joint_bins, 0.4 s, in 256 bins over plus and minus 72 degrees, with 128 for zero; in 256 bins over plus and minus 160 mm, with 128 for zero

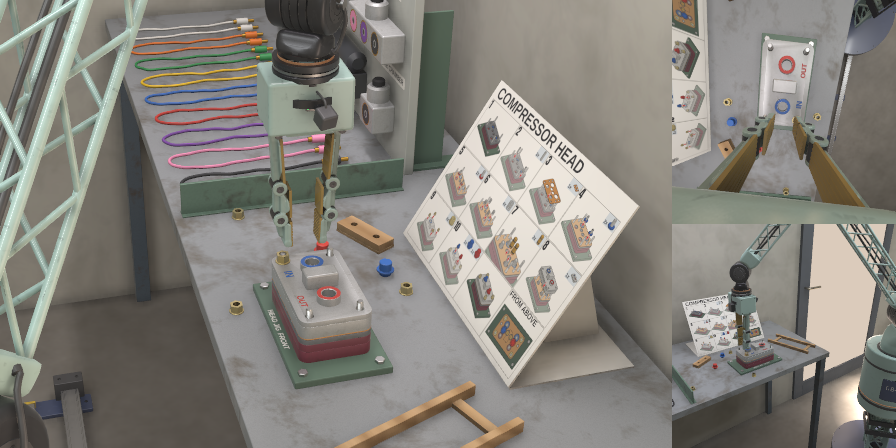R joints 80 36 105 0 40 142, 163 -737 137, 0 0 -100, 67 74 0, 37. Torso joints 99. Base. Camera -591 392 930, 45 -74 -50, -84 -54 3

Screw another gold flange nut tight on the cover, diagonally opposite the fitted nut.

132 131 123 128 130 67 54 128 128 128 128
